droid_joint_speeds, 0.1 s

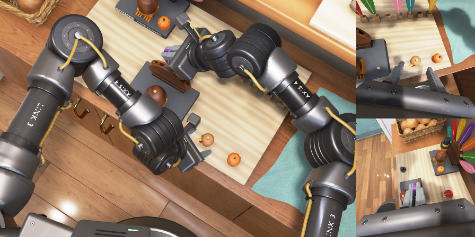R joints 80 5 -74 80 -63 -7 -101, 574 124 213, 13 63 -77, 98 -20 0, 5. L joints 85 6 -111 123 -65 -50 -16, 432 -9 81, 46 -34 -82, -60 -80 0, 58. Torso joints 753. Camera 137 -52 1278, 27 9 -96, 35 -93 1

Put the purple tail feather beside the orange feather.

[-0.03, 0.00, -0.02, -0.02, 0.04, -0.01, -0.04, 1.00, 0.00, 0.00, 0.00, 0.00, 0.00, 0.00, 0.00, 0.47, 0.000]
